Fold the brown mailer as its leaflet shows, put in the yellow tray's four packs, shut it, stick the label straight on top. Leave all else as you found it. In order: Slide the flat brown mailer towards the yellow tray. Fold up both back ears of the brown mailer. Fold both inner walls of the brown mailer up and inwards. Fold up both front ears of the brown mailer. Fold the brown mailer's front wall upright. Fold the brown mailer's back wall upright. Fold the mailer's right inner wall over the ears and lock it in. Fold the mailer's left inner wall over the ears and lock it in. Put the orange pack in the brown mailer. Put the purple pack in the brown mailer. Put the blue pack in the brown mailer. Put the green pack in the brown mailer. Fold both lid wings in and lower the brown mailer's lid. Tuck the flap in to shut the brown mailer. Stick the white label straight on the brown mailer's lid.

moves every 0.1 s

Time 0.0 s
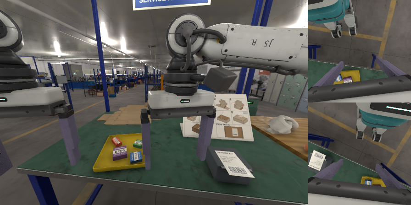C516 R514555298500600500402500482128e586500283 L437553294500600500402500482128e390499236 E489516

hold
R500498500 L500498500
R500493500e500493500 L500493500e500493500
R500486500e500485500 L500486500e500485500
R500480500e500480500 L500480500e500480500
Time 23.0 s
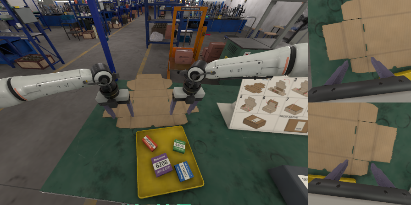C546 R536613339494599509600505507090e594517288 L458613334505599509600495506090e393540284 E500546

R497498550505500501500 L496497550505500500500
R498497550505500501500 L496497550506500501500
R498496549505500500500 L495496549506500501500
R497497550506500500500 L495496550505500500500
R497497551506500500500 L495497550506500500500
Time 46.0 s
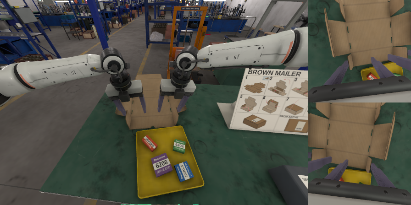C546 R518599330487599507599512509090e589513290 L477599326511599508599488507090e402535289 E500546

R491512499499500510472 L508513500501501490472
R493516499498499514500 L506516500500501486500
R493514500498498518466 L507514502500501482464
R493504499499498519500 L508504501502501482500
R492506498499499517500 L509506500502501484500
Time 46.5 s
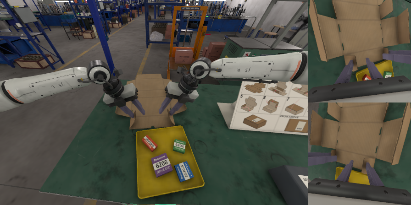C546 R514604329461592503592539510050e600523287 L481604326538592509592462504050e392543282 E500546

R490512500499500511500 L510512501501501488500
R490516500499500506500 L509516501501501493500
R491518500 L508518501
R493519499500500501500 L507519501
R496516500 L505517500
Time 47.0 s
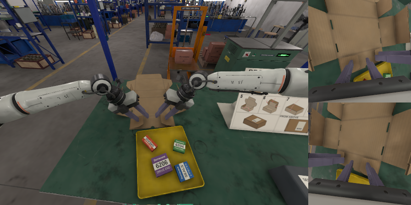C546 R509613328453588502588547510050e601531287 L486613327546588510589454503050e391550280 E500546

R498512500 L502512500
R499508500 L502508500
R499505500 L501505500
R503495500 L497495500
R508482501500500499500e506487495 L492482499499500500500
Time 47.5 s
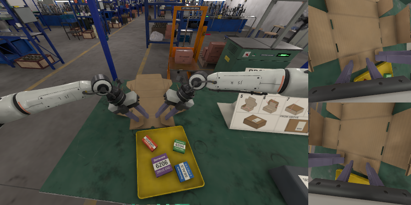C546 R510612328453588502588546510050e601531287 L485612326545589509589454503050e391550280 E500546

R517472502501500493500e503474495 L483472499499499507500
R523468502502501486500 L477468498499499514500
R527471502501501482500 L474471498499499517500
R528476502501501483500 L473476498498499517500
R517485502501501490500 L482485499499499511500
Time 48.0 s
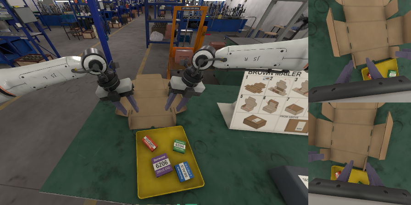C546 R523597330477597506597522509050e599516285 L472597326521597509597478506050e392538282 E500546

hold
hold
R500501500
hold
hold
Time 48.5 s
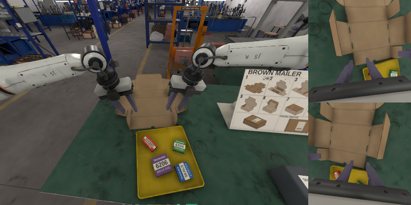C546 R524597330478597506597521509050e599515285 L471597326520598509598480506050e393537283 E500546

hold
R500501499
hold
hold
hold
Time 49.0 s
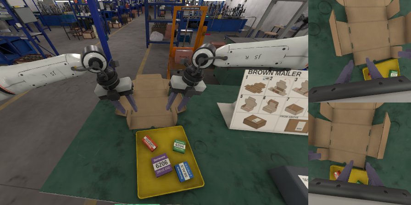C546 R524597329478597505597521509050e599515285 L471597326520598509598479506050e393537283 E500546

R497500496500500498540 L505499511498488501540e510495508
R493500491501500497540 L509497522496475501540e522491515
R492500489502500498540 L510495526496471502540
R493500489501500498540 L509496525496471502540
R493499489501501498540 L507496526496471502540
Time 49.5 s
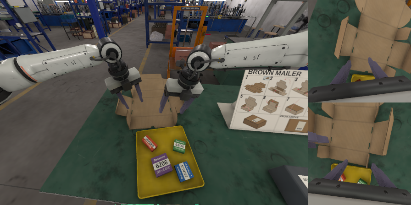C546 R520597325483598507598517509105e596512285 L476595338513599509585484551078e403533290 E500546

R492500489502501497533 L504498527496471501540
R492499489502500497500 L500500528496472501527
R492499489501500498500 L496501527497472502500
R493500490501500498500 L494503526497471502500
R492499489501500498500 L494506525497471502500
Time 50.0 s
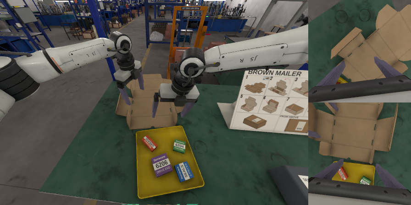C546 R516596318488599511599512508127e592508286 L475595353505600506544492589116e416532295 E500546

R492499489501500498500 L495514520496472502500
R492500489501500497500 L497522513496472502500
R493500490502501497500 L498526505497472502500
R493501490 L498529501497474502500
R496511494501500499500 L499535500498484501500
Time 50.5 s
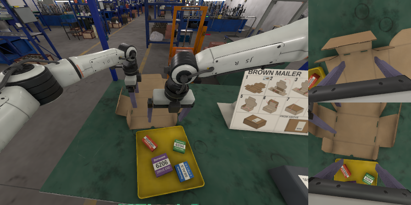C546 R512597313492599514599507508127e587505287 L473609357500600500495500600116e427537298 E500546

R499523498e493506506 L500540500
R500528499e494510507 L500532500
R499526500e495513507 L501520500
R500515505e497508504 L501515500
R500504511 L500520499
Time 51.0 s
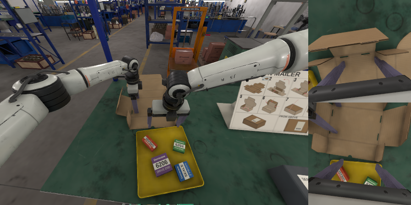C546 R512608314492599514599507508127e583510291 L473620358500600500493500600116e429544299 E500546

R499495515498500500500 L500521499
R498490517497500500500
R499489519497500500500
R498490522497499500500
R498493525498499500500
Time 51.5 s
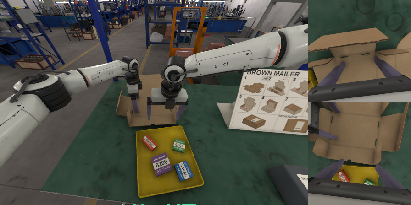C546 R511603322494600507600506506127e582511292 L473620358500600500493500600116e429544299 E500546

R498495526498498501500
R498498527498497503500
R498500526498495504500
R499504523498491505500
R499507520498489506500
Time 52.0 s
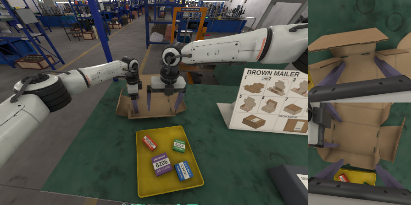C546 R511598333492600502599508511127e579514294 L473620359500600500493500600116e430544299 E500546

R500511519497488506500
R501514517497488505500
R500517515496489503500
R499517514497491501500
R500522508497495497500
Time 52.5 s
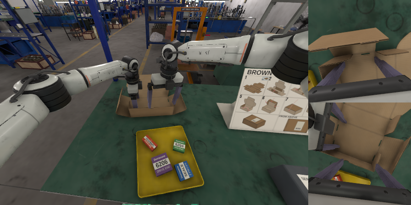C546 R511600340493600498596508528127e574519297 L473619358500600500493500600116e429544299 E500546

R501525504498498495500
R501523501498499498500
hold
hold
L501509499
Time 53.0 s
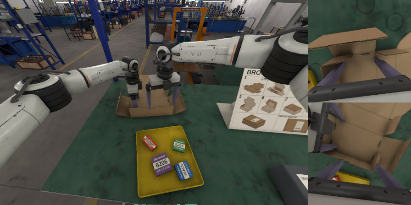C546 R510601341498600497596503528126e569520298 L473620359500600500492500600116e430544299 E500546

L500496500500501500476
L499477503503501500500
L497458509506500500500
L496453511506500500500
L494457514506500500500
